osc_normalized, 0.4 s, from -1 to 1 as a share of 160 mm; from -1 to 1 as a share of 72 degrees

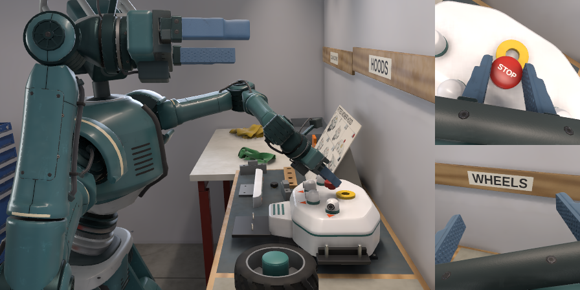R 374 -399 544, 97 22 -7, 23 -94 25, 110. L 566 147 176, 64 26 -72, 37 -93 0, 36. Base. Camera 423 -925 550, -14 96 -24, 99 13 -7

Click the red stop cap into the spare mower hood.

[0.000, 0.000, 0.000, 0.000, 0.000, 0.000, -1.00, 0.007, -0.021, -0.019, 0.000, 0.000, 0.000, 0.99, 0.000, 0.000, 0.000]
